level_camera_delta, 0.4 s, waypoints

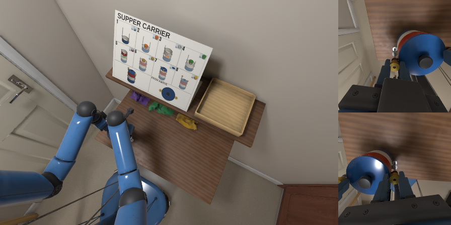R -210 859 244, -1 100 0, 98 1 -22, 23. L -337 860 286, 0 100 0, 73 0 -68, 22. Base. Camera 1037, 2 92 40, 100 -2 0

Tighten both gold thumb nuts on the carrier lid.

R500500499500512500477 L500500500500500500493 B500500500
